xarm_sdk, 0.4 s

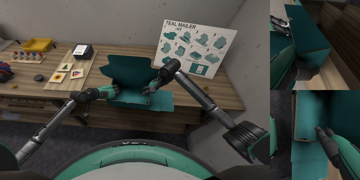R 377 -138 929, -25 -38 -89, 62 64 -45, 25, tips 55 104 74, 21 149 89, 8 140 116, -19 136 107, -40 123 85. L 448 137 882, 73 1 -68, 7 99 8, 4, tips 14 -45 123, 21 -64 123, 4 -65 124, -12 -65 121, -27 -81 110. Base. Head -1 55. Camera 76 -2 1438, 57 -1 -82, -2 -100 0
right.set_servo_cartesian([376.7, -137.6, 928.7, -153.4, 4.5, 138.4])
right.set_gripper_position(223)
right.move_thumb(55.2, 104.2, 74.2)
right.move_index(20.8, 149.2, 88.8)
right.move_middle(7.8, 139.6, 116.1)
right.move_ring(-18.5, 135.6, 107.1)
right.move_little(-40.1, 122.9, 85.4)
left.set_servo_cartesian([448.1, 137.0, 882.0, 173.3, 46.4, 171.2])
left.set_gripper_position(37)
left.move_thumb(14.0, -45.4, 123.4)
left.move_index(20.9, -64.2, 123.4)
left.move_middle(4.1, -64.8, 123.9)
left.move_ring(-12.0, -64.7, 121.1)
left.move_little(-27.4, -80.9, 109.7)
base.move(0.0, 0.0, 0.0)
head.move(-1.1, 54.7)

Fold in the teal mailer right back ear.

right.set_servo_cartesian([334.7, -176.5, 971.8, -163.3, -0.4, 143.9])
right.set_gripper_position(276)
right.move_thumb(55.1, 104.2, 74.2)
right.move_index(31.3, 135.3, 104.9)
right.move_middle(16.5, 166.6, 80.6)
right.move_ring(-13.4, 153.7, 84.8)
right.move_little(-40.0, 123.5, 84.0)
left.set_servo_cartesian([448.0, 130.7, 872.4, 173.8, 47.7, 170.6])
left.set_gripper_position(0)
left.move_thumb(19.2, -76.2, 106.5)
left.move_index(20.8, -57.1, 121.6)
left.move_middle(4.3, -60.4, 122.2)
left.move_ring(-12.2, -65.6, 121.1)
left.move_little(-27.2, -80.7, 109.6)
